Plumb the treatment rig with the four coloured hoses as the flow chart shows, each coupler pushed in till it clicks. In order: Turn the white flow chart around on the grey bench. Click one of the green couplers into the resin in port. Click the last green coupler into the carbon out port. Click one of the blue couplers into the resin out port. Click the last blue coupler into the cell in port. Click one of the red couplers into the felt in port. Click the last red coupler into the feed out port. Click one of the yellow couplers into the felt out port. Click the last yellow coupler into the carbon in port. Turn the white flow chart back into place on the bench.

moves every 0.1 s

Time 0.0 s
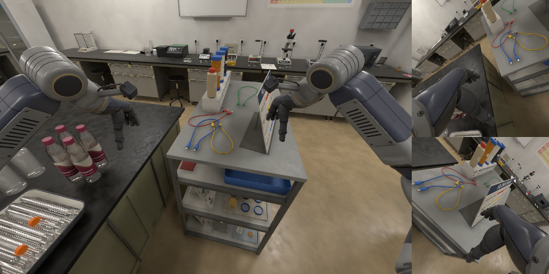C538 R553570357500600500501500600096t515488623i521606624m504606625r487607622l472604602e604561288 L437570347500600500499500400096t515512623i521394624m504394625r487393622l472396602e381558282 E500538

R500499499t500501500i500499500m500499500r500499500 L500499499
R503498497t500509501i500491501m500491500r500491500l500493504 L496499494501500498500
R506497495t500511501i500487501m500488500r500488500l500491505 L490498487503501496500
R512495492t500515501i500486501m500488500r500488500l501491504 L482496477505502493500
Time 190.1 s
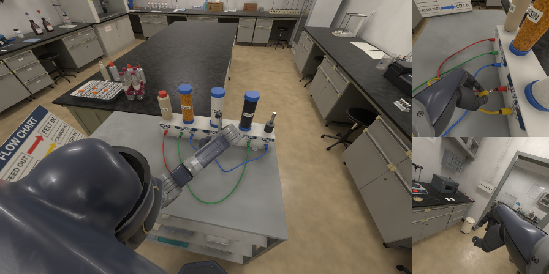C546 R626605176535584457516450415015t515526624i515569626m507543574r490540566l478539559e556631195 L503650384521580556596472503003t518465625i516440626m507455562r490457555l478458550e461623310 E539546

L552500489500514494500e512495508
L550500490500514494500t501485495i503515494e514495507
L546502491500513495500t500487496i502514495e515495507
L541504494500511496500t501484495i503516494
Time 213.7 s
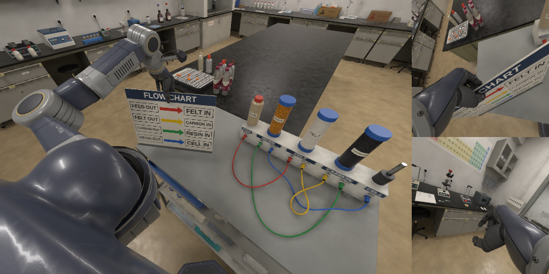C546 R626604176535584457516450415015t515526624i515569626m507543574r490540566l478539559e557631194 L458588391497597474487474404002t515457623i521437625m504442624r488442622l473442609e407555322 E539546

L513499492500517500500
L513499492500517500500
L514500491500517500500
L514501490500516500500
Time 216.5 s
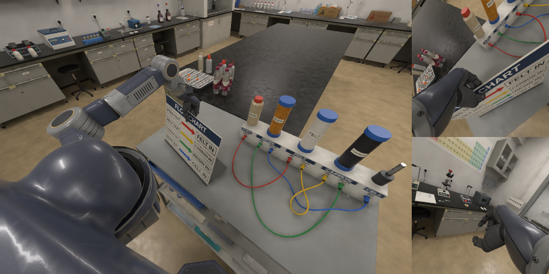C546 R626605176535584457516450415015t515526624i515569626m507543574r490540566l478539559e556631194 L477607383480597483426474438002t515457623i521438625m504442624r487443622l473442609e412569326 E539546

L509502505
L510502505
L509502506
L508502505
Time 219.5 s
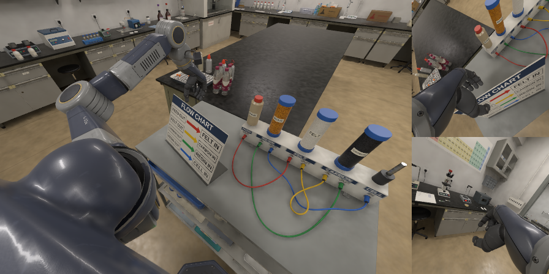C546 R626604176535584457516450415015t515526624i515569626m507543574r490540566l478539559e556631194 L482585389480597483426474438050t515486625i521421626m504421625r487420622l472419610e420556334 E539546

Re499499501 L470486483
L465490480
L463491479e475501477
Re501499499 L463490479e476499476
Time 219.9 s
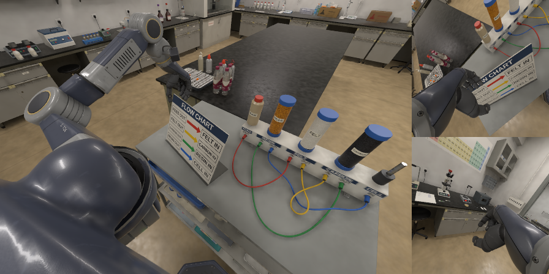C546 R626604176535584457516450415015t515526624i515569626m507543574r490540566l478539559e557631194 L467580381480597484427474437050t515486625i521421626m504421625r487420622l472419610e410555325 E539546

L466491480e479501477
L469492482
L476495485
L484496490
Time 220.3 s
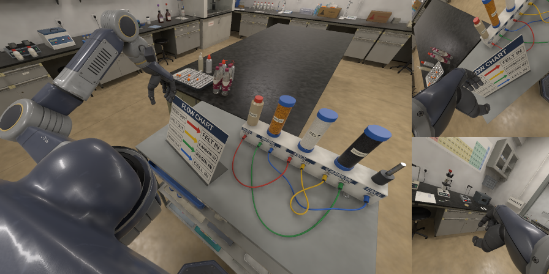C546 R626604177535584457516450415015t515526624i515569626m507543574r490540566l478539559e556631194 L455578374480597484426474437050t515486625i521421626m504421625r487420622l472419610e402557316 E539546

L492498495
hold
L500499498
hold
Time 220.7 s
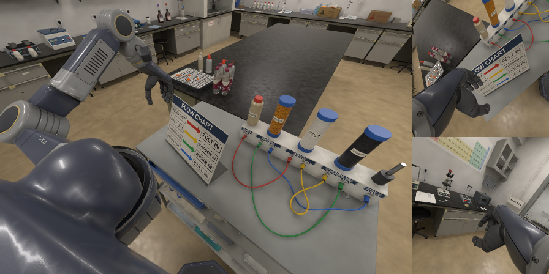C546 R626604177535584457516450415015t515526624i515569626m507543574r490540566l478539559e556631194 L454577374480597483426474437050t515486625i521421626m504421625r487420622l472419610e401557315 E539546

hold
hold
hold
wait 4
L499499498
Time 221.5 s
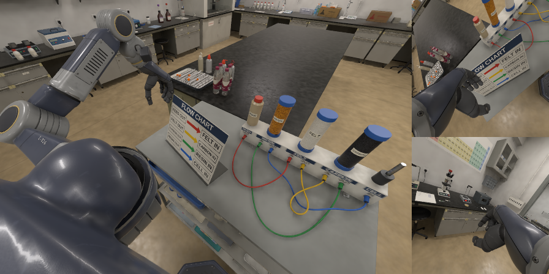C546 R626604177535584457516450415015t515526624i515569626m507543574r490540566l478539559e556631194 L454577374480597483426474437050t515486625i521421626m504421625r487420622l472419610e401557315 E539546

hold
hold
hold
hold
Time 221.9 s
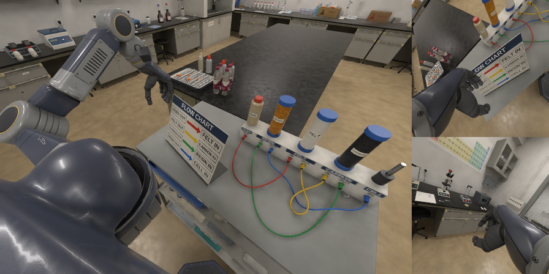C546 R626604177535584457516450415015t515526624i515569626m507543574r490540566l478539559e556631194 L453577374480597483426474437050t515486625i521421626m504421625r487420622l472419610e401557315 E539546

hold
hold
hold
hold
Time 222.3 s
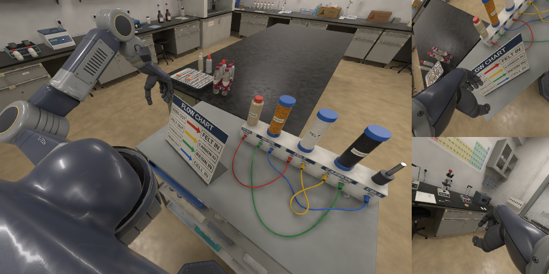C546 R626604177535584457516450415015t515526624i515569626m507543574r490540566l478539559e556631194 L453577374480597483426474437050t515486625i521421626m504421625r487420622l472419610e401557315 E539546

done
